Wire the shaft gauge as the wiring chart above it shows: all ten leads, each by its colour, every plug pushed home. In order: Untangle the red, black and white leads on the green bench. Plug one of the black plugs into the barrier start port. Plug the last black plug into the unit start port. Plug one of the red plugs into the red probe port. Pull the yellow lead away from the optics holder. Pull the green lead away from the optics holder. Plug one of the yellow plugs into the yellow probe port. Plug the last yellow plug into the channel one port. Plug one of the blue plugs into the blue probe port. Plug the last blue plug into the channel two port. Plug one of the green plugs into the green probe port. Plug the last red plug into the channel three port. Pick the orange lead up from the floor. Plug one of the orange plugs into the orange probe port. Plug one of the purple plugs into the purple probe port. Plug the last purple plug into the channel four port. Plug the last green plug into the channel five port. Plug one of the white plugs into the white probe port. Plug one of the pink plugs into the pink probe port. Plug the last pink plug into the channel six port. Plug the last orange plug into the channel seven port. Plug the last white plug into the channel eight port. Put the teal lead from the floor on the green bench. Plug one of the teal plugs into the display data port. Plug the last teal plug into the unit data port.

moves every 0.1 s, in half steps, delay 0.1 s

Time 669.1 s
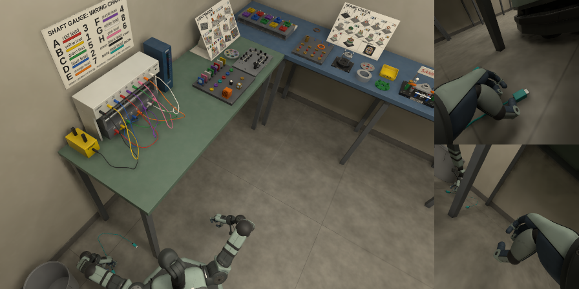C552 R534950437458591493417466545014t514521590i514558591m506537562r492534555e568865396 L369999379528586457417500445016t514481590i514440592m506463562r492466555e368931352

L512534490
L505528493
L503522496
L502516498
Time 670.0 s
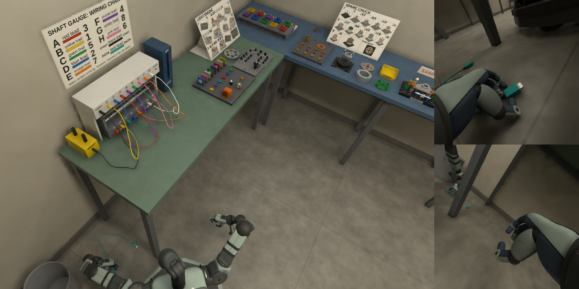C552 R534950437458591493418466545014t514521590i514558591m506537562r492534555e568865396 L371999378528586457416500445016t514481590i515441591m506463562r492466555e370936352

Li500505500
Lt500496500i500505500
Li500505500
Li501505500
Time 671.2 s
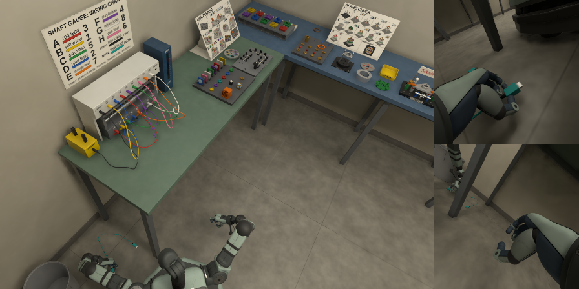C552 R534950437458591493417466545014t514521590i514558591m506537562r492534555e568865396 L371999378528586458417500445007t515476591i515449592m506463558r492466552e368928353

Lr500500498
hold
L500498500m500500498r500500498
L504492499498498500500t501494497i501507496m500500498r500499498
L511480498494498497500t501493497m500500498
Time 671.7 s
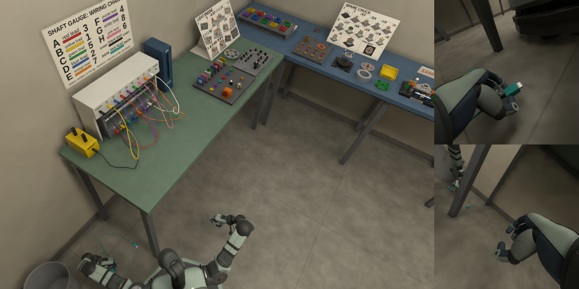C552 R534950437459591493417466545014t514521590i514558591m506537562r492534555e568865396 L371999377529586457417500444006t515475591i515449592m506463554r492466549e368926353

L517466495489498494500m500499498r500499499
L524452490484496489500r500499499
L531444488482494486500i501508496
L533442488480494486500
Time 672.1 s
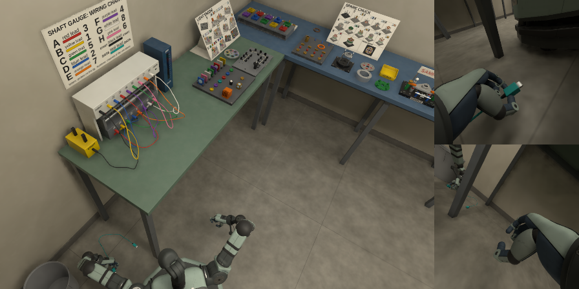C552 R534950437458591493417466545014t514521590i514558591m506537562r492534555e568865396 L376999376536579450418500442007t515475591i515449592m506462553r492465548e367919353

L533440486480494486500t500492496i502509495r500499499
L533440486480494486500t500490496i502510495
L535438487482492486500t500493497i501508496
L535434488482490486500
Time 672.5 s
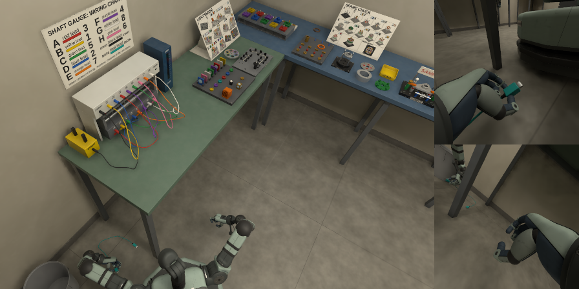C552 R534950437458591493417466545014t514521590i514558591m506537562r492534555e568865396 L383998373544569443421500439007t515475591i515449592m506462553r492464547e367913352

L537426489482486486500
L539422487484484487500
L541418488486482487500
L541418488487480485500t501491496i502510495
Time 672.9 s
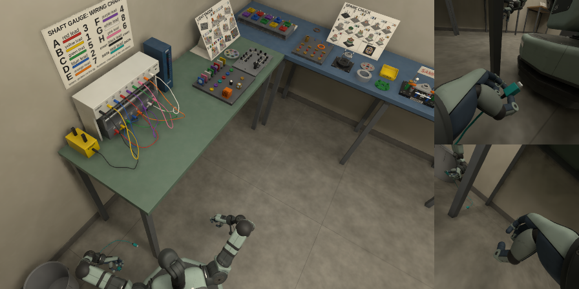C552 R534950437458591493417466545014t514521590i514558591m506537562r492534555e568865396 L392980370558556441429500430007t515475591i515449592m506462553r492464547e366899344

L541418488487480485500t501493497i502508496e495456434
L541418488487482485500t501491496i502510495
L539418487487482483500t500493497i501508496
L539418487489482484500
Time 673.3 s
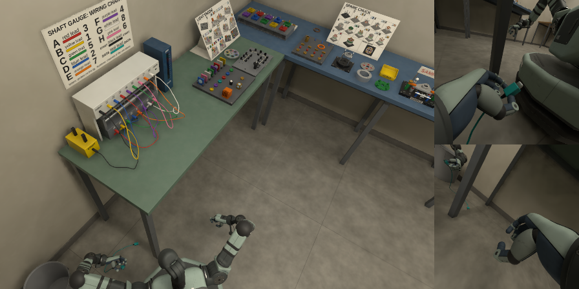C552 R534950437458591493418466545014t514521590i514558591m506537562r492534555e568865396 L401963368571544445439500420007t515475591i515449592m506462553r492464547e366890330

L535430488491484486500t500491496i502510495
L528442491492486488500t500489495i502511494
L517464495494490491500t501488495i503513493
L509482498t501489495i502512493
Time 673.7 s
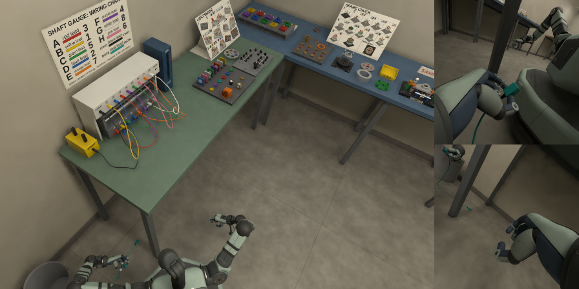C552 R534950437458591493417466545014t514521590i514558591m506537562r492534555e568865396 L407950366580534451448500415007t515475591i515449592m506462553r492464547e367886319

Lt500493497i501508496
hold
hold
hold
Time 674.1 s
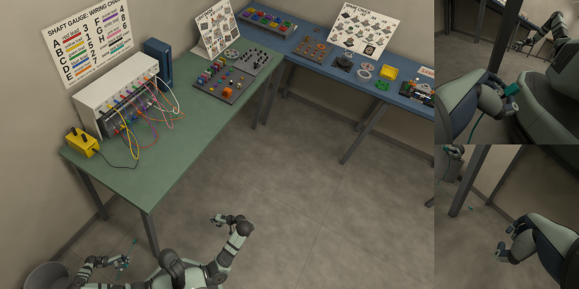C552 R534950437458591493417466545014t514521590i514558591m506537562r492534555e568865396 L407950366580534451448500415007t514475591i515449592m506462553r492464547e367886319

hold
L498500498
hold
L500500500
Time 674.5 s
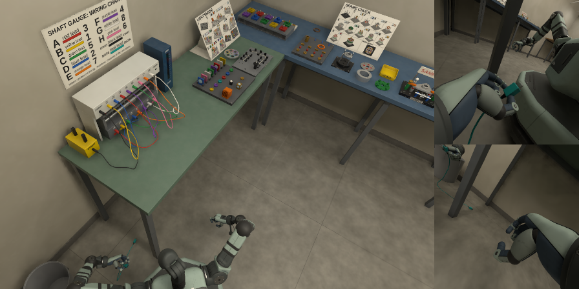C552 R534950437458591493417466545014t514521590i514558591m506537562r492534555e568865396 L407950366580534451448500415007t514475591i515449592m506462553r492464547e367886319

hold
hold
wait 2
R500496500 L500496498e500494508
R500492500 L500492498e500488508
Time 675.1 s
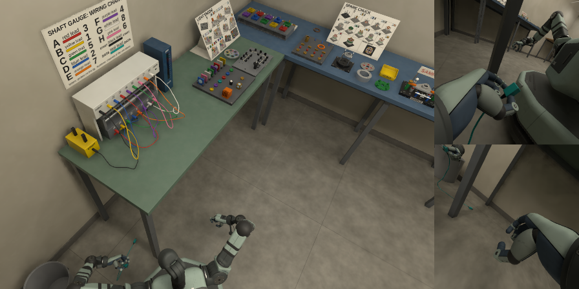C552 R534950437458591493417466545014t514521590i514558591m506537562r492534555e568865396 L407950366580534451448500415007t514475591i515449592m506462553r492464547e367886319

R500486500e500486502 L500486500e501484504
R500478498e500480502 L500478500e500480500
R500470498e500472500 L500472500e500472500
R500464500e500466502 L500464498e500464500
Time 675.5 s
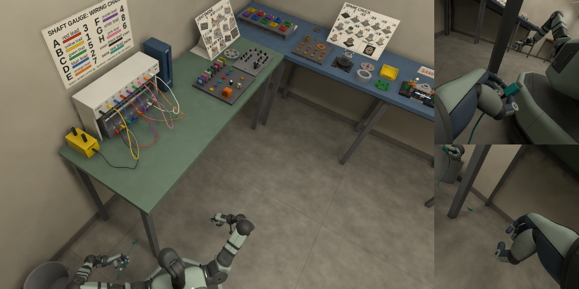C552 R534945437458591493417466545014t514521590i514558591m506537562r492534555e568860396 L407946366580534451448500415007t514475591i515449592m506462553r492464547e367881320

R500460500e500460502 L500458500e500460500
R500454500e500456500 L500452500e500454498
R500448498e499452496 L500448500e503452496
R500444498e497452493 L500444498e503452494
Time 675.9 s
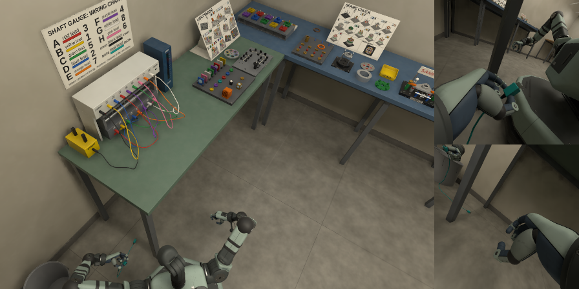C552 R534937437458591493417466545014t514521590i514558591m506537562r492534555e568854396 L407938366580534451448500415007t514475591i515449592m506462553r492464547e367875320

R500450500e498456498 L500450498e503456496
R500456500e500458500 L500458498e500458500
R500460500e502460502 L502460500e500460502
R500458498e500458502 L500458500e500458500
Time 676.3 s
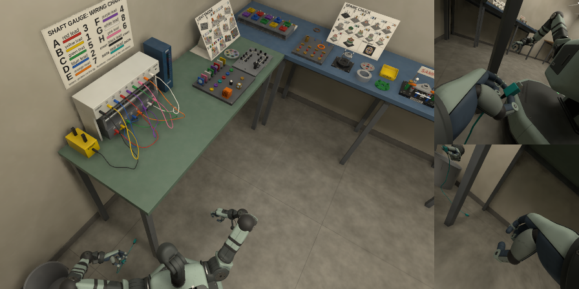C552 R534927437459591493417466545014t514521590i514558591m506537562r492534555e568844395 L407928366580534451448500415007t514475591i515449592m506462553r492464547e368865319

R500456498e500458502 L500456500e500456500
R500454500e500456500 L500454498e500456500
R500456500e502458502 L500456498e500456500
R502456500e500458502 L500456500e500456500
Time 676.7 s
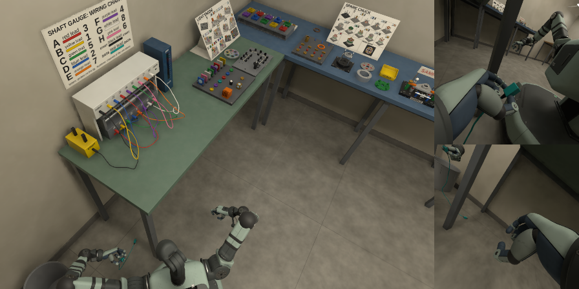C552 R534918437458591493417466545014t514521590i514558591m506537562r492534555e568835395 L407919366580534451448500415007t514475591i515449592m506462553r492464547e368856319

R502454498e500456500 L500454500e500456500
R500456498e500456500 L500454500e500456500
R500454498e500456500 L500454498e500454500
R500456500e500458502 L502456498e500456500
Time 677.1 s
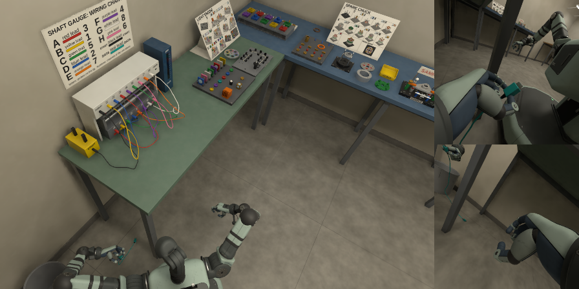C552 R534909437459591493417466545014t514521590i514558591m506537562r492534555e568826395 L407909366580534451448500415007t514475591i515449592m506462553r492464547e368847319

R500456500e500458502 L502456498e500456500
R500454500e500456500 L500454500e500456500
R500454498e500456500 L500454500e500456500
R500456498e500458502 L500456498e500458500
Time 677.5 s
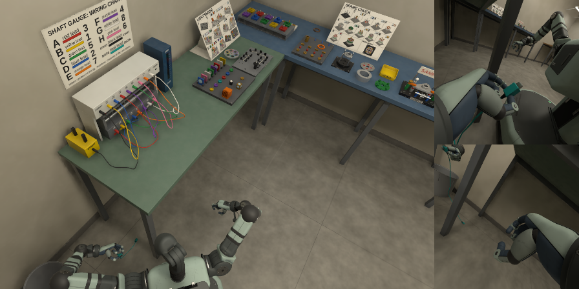C552 R534900437458591493417466545014t514521590i514558591m506537562r492534555e568817395 L407900366580534451448500415007t514475591i515449592m506462553r492464547e368838319

R500458498e500458502 L500458498e500458500
R502456500e500458500 L500456500e500456500
R500454500e500458500 L500454500e500456500
R500456498e500458500 L500456498e500458500
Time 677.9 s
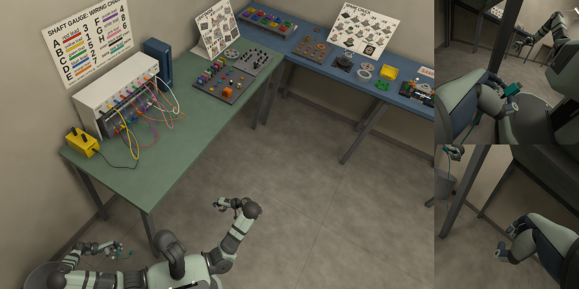C552 R534890437458591493417466545014t514521590i514558591m506537562r492534555e568805395 L407890366580534451448500415007t514475591i515449592m506462553r492464547e368826319

R500460498e500460502 L500460498e500458500
R502458498e500458500 L502456498e500458500
R500458500e500458502 L502456500e500458500
R500454500e500456500 L500456500e500456500
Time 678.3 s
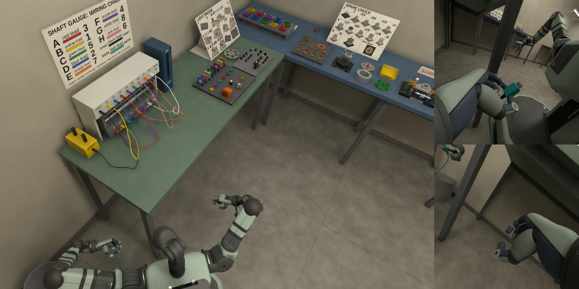C552 R534882437459591493417466545014t514521590i514558591m506537562r492534555e568799395 L407882366580534451448500415007t514475591i515449592m506462553r492464547e368820319

R500456500e500456502 L500456500e500456500
R500456498e500456502 L500456498e500456500
R500454498e500456500 L500454498e500454500
R502452498e500456498 L500452498e500454500
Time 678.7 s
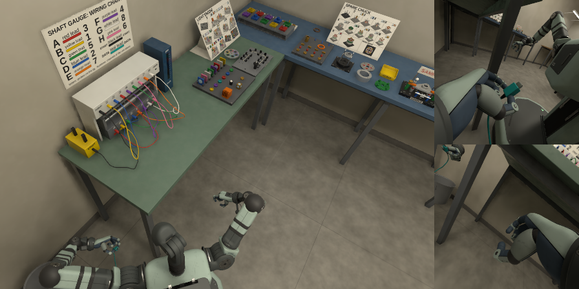C552 R534872437459591493417466545014t514521590i514558591m506537562r492534555e568787395 L407872366580534451448500415007t514475591i515449592m506462553r492464547e368808319

R502456498e500458500 L500456498e500456500
R500458498e500460502 L500458498e500458500
R500456500e500458502 L500456500e500458500
R500456500e500458502 L500456500e500456500
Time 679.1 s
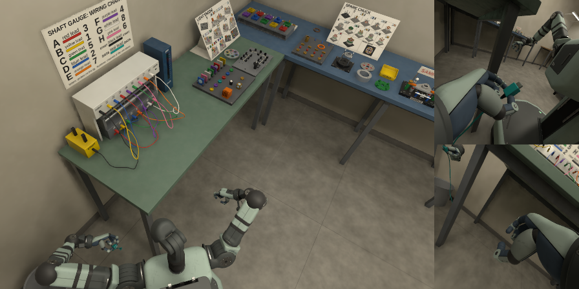C552 R534864437458591493417466545014t514521590i514558591m506537562r492534555e568781395 L407864366580534451448500415007t514475591i515449592m506462553r492464547e368802319

R500456498e500456500 L502454498e500456500
R500456498e500458500 L502456498e500456500
R500460498e502460502 L500460498e500458502
R502466498e502464509 L500466500e497462506
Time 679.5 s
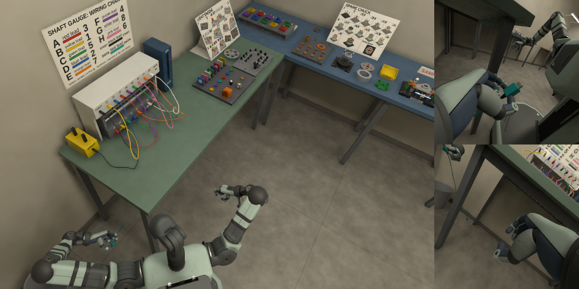C552 R534854437459591493417466545014t514521590i514558591m506537562r492534555e568769395 L407854366580534451448500415007t514475591i515449592m506462553r492464547e368790319

R500474498e502472509 L500474500e497470506
R500480500e501480504 L500480498e499478504
R500488498e500490500 L500488498e500488500
Le502494500
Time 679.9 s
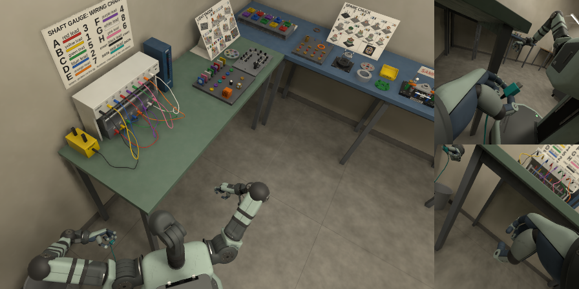C552 R534850437458591493417466545014t514521590i514558591m506537562r492534555e568765396 L407851366580534451448500415007t514475591i515449592m506462553r492464547e367786320

L502496498
hold
hold
hold
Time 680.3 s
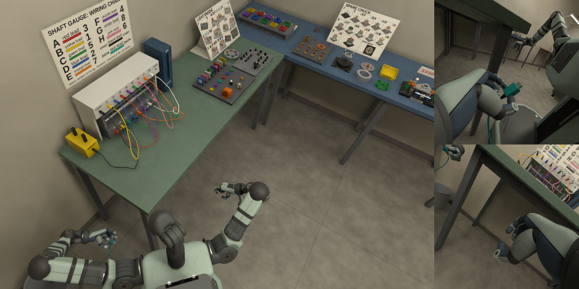C552 R534850437458591493417466545014t514521590i514558591m506537562r492534555e568765396 L407850366580534451448500415007t514475591i515449592m506462553r492464547e367785320

hold
R500494500 L500494500
R500490500e500492500 L500488500e500492498
R502482498e500484502 L500482498e500484498
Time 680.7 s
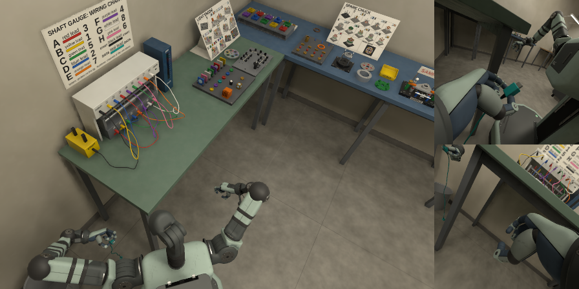C552 R534849437458591493417466545014t514521590i514558591m506537562r492534555e568764396 L407850366580534451448500415007t514475591i515449592m506462553r492464547e367785320

R502476498e500476502 L500476498e500476500
R500470498e500470502 L500470498e500470500
R500462498e500464502 L500462498e500462502
R500456498e500458500 L502456498e500458500
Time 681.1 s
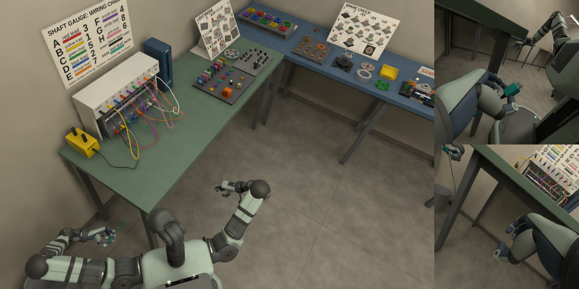C552 R534844437458591493417466545014t514521590i514558591m506537562r492534555e568760396 L407844366580534451448500415007t514475591i515449592m506462553r492464547e367781320

R502452498e500456498 L502450498e500454498
R500446498e499452496 L500446498e501452494
R500444498e497450495 L500446498e501452494
R500448498e498454498 L500450498e500454498
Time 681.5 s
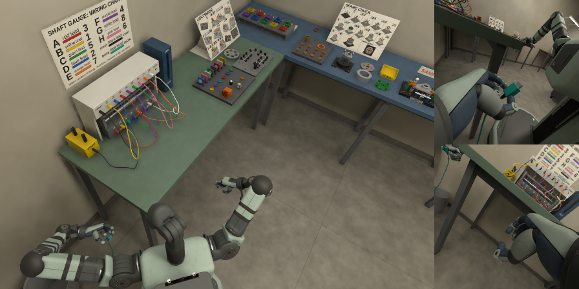C552 R534834437458591493417466545014t514521590i514558591m506537562r492534555e568750395 L407834366580534451448500415007t514475591i515449592m506462553r492464547e368771319

R500454500e500458500 L500454498e500456500
R502458500e500458502 L500456500e500458500
R502458498e500458502 L502456500e500458500
R500456498e500458500 L502454498e500456500
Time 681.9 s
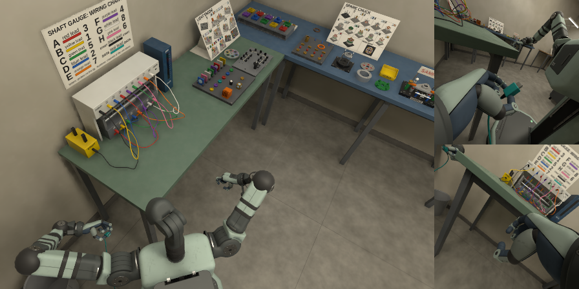C552 R534823437459591493417466545014t514521590i514558591m506537562r492534555e568739395 L407823366580534451448500415007t514475591i515449592m506462553r492464547e368760319

R500456498e500458500 L500456498e500458500
R500458498e500460502 L500460498e500460502
R502456498e500458502 L500458498e500458500
R500456498e500458502 L500456498e500456500
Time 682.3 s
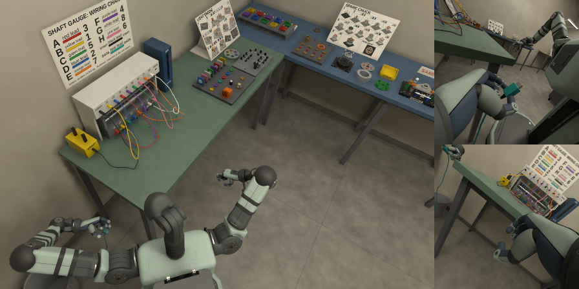C552 R534814437458591493417466545014t514521590i514558591m506537562r492534555e568730395 L407815366580534451448500415007t514475591i515449592m506462553r492464547e368751319

R500454498e500456500 L500454498e500456500
R500456498e500458502 L502456498e500456500
R502458498e502458502 L502456498e500458500
R502454498e500456500 L500454498e500456500
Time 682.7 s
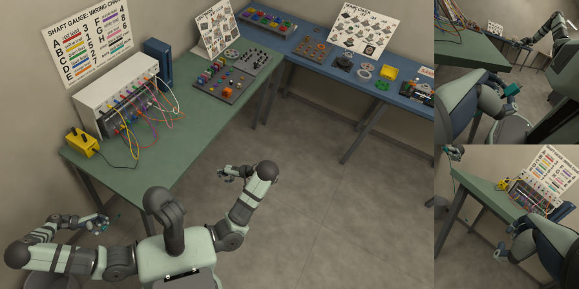C552 R534806437458591493417466545014t514521590i514558591m506537562r492534555e568723395 L407807366580534451448500415007t514475591i515449592m506462553r492464547e368744319

R500454498e500456500 L500454498e500456500
R500456498e500458502 L500456498e500456500
R500458498e501460504 L502458498e500458502
R502454498e500456502 L500454498e500456500
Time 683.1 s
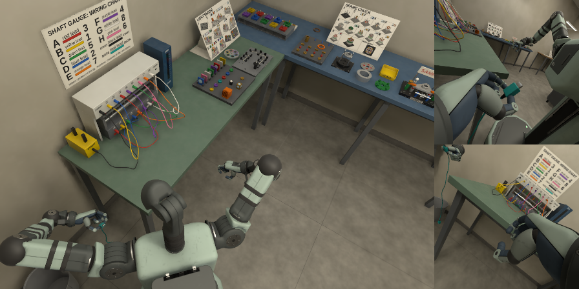C552 R534797437459591493417466545014t514521590i514558591m506537562r492534555e568714395 L407798366580534451448500415007t514475591i515449592m506462553r492464547e368735319

R500452498e500454500 L500450498e500454498
R500454498e500456500 L500452498e500456500
R500456498e500458502 L502458498e500458502
R502456498e500458502 L502456498e500458500
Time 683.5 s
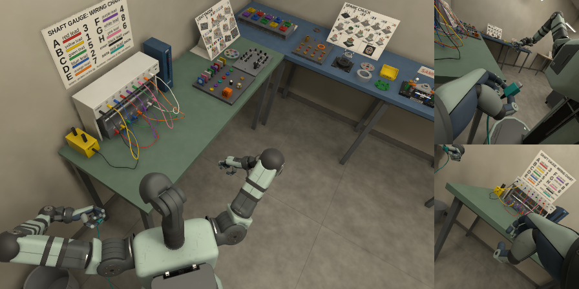C552 R534787437458591493417466545014t514521590i514558591m506537562r492534555e568702395 L407787366580534451448500415007t514475591i515449592m506462553r492464547e368723319

R502454500e500456500 L500454498e500456498
R500456498e500458502 L500456498e500458500
R500456498e500458502 L500456498e500458502
R500456498e500458502 L502456498e500458500
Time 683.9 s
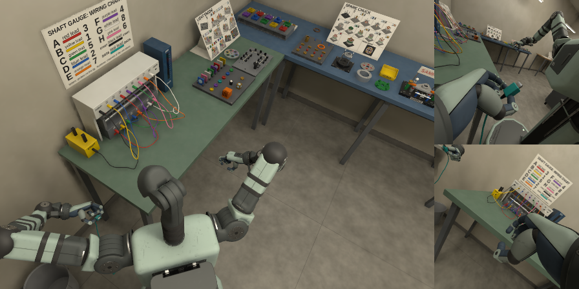C552 R534779437458591493417466545014t514521590i514558591m506537562r492534555e568695395 L407779366580534451448500415007t514475591i515449592m506462553r492464547e368716319

R502456498e500458500 L500456498e500458500
R502458498e500458500 L500456498e500458500
R500456498e500458500 L500456498e500458500
R500458498e500458502 L502458498e500458502
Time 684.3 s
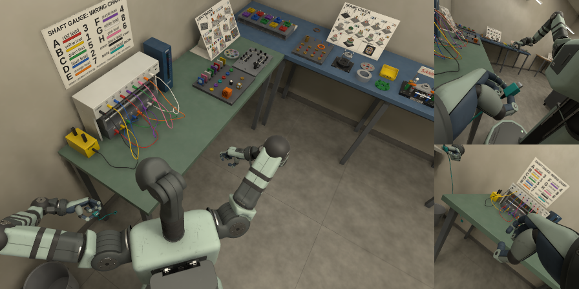C552 R534769437459591493417466545014t514521590i514558591m506537562r492534555e568684395 L407769366580534451448500415007t514475591i515449592m506462553r492464547e368705319

R500456498e500458502 L502456498e500458500
R502456498e500458500 L500454498e500456500
R502456498e500458500 L500456498e500458500
R501458496e500458502 L500458498e500458500
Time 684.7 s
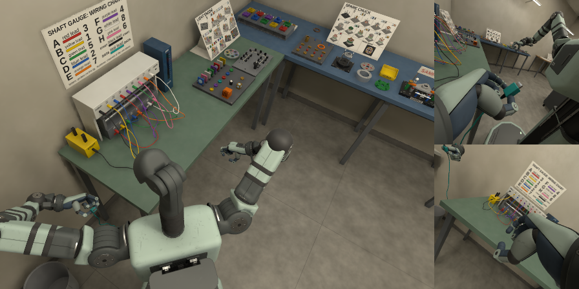C552 R534760437459591493417466545014t514521590i514558591m506537562r492534555e568675395 L407760366580534451448500415007t514475591i515449592m506462553r492464547e368696319

R500460498e499460504 L502460498e498460502
R500462498e501462504 L502462498e499460504
R502468498e503466507 L500468498e497462506
R502474498e501472506 L500474498e497472504
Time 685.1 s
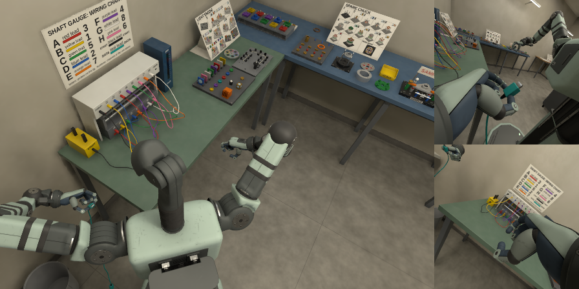C552 R534753437459591493417466545014t514521590i514558591m506537562r492534555e568669395 L407753366580534451448500415007t514475591i515449592m506462553r492464547e368690319

R502482498e499482504 L502482498e500482502
R500490498e500492500 L502488498
hold
hold
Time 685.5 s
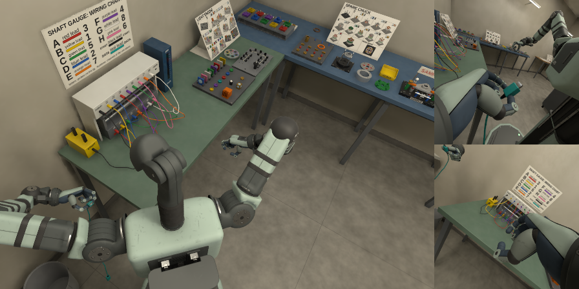C552 R534750437459591493417466545014t514521590i514558591m506537562r492534555e568665396 L407750366580534451448500415007t514475591i515449592m506462553r492464547e367686320

hold
hold
hold
hold
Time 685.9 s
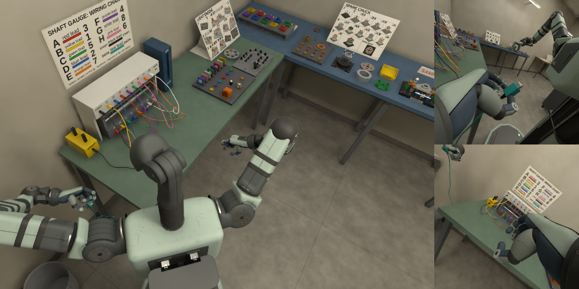C552 R534750437458591493417466545014t514521590i514558591m506537562r492534555e568665396 L407750366580534451448500415007t514475591i515449592m506462553r492464547e367686320

hold
hold
hold
hold
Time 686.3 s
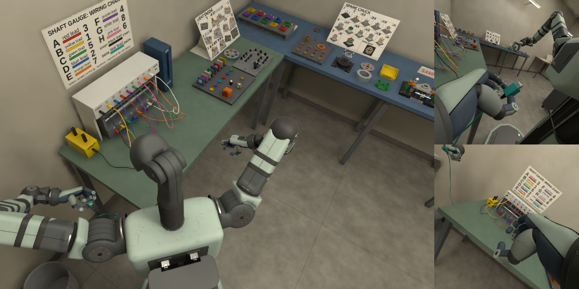C552 R534750437458591493417466545014t514521590i514558591m506537562r492534555e568665396 L407750366580534451448500415007t514475591i515449592m506462553r492464547e367686320

hold
hold
hold
hold
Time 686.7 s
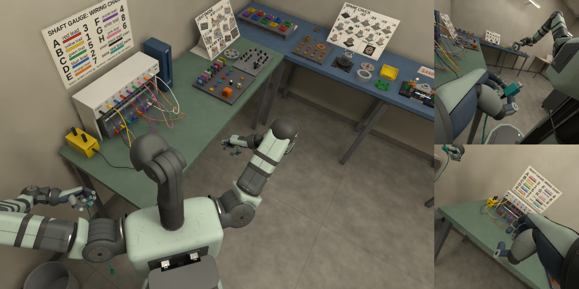C552 R534750437458591493417466545014t514521590i514558591m506537562r492534555e568665396 L407750366580534451448500415007t514475591i515449592m506462553r492464547e367685320

hold
hold
hold
hold
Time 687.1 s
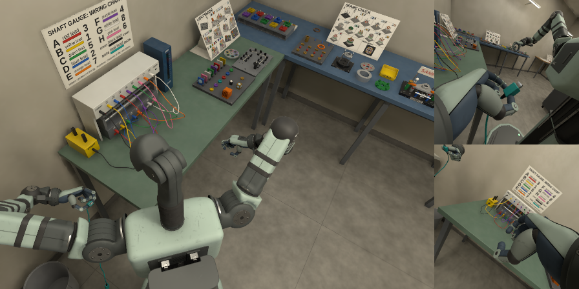C552 R534750437458591493417466545014t514521590i514558591m506537562r492534555e568665396 L407750366580534451448500415007t514475591i515449592m506462553r492464547e367685320

hold
hold
hold
hold
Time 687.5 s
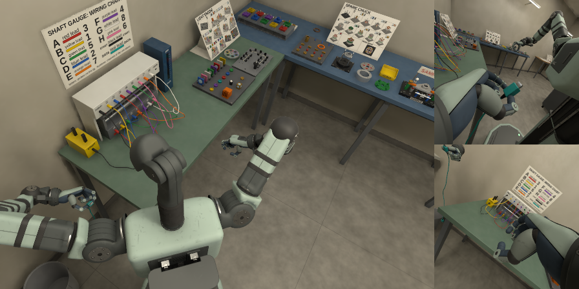C552 R534750437458591493417466545014t514521590i514558591m506537562r492534555e568665396 L407750366580534451448500415007t514475591i515449592m506462553r492464547e367685320

hold
hold
hold
hold
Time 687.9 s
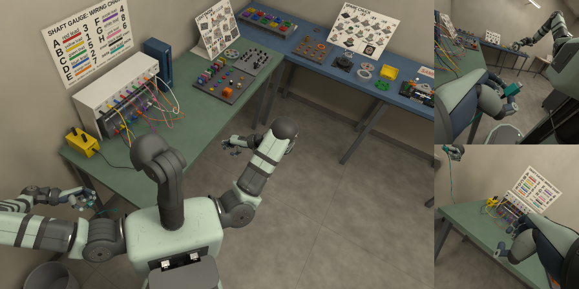C552 R534750437458591493417466545014t514521590i514558591m506537562r492534555e568665396 L407750366580534451448500415007t514475591i515449592m506462553r492464547e367685320

hold
hold
hold
hold
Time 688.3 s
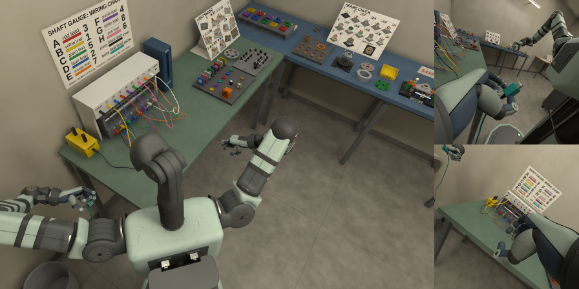C552 R534750437458591493417466545014t514521590i514558591m506537562r492534555e568665396 L407750366580534451448500415007t514475591i515449592m506462553r492464547e367685320

hold
hold
hold
hold
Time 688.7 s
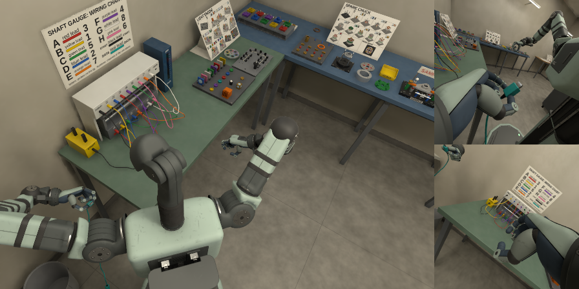C552 R534750437458591493417466545014t514521590i514558591m506537562r492534555e568665396 L407750366580534451448500415007t514475591i515449592m506462553r492464547e367685320

hold
hold
hold
hold
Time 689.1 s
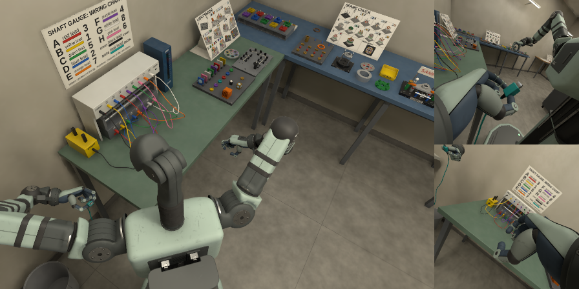C552 R534750437458591493417466545014t514521590i514558591m506537562r492534555e568665396 L407750366580534451448500415007t514475591i515449592m506462553r492464547e367685320

hold
hold
hold
hold
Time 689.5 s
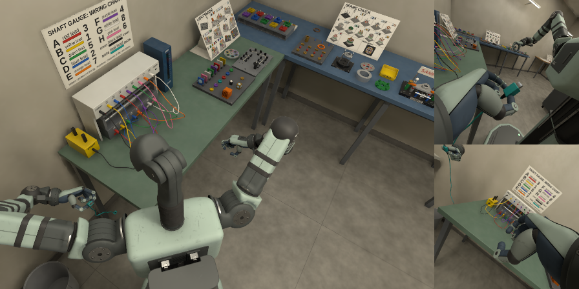C552 R534750437458591493417466545014t514521590i514558591m506537562r492534555e568665396 L407750366580534451448500415007t514475591i515449592m506462553r492464547e367685320

hold
hold
hold
hold
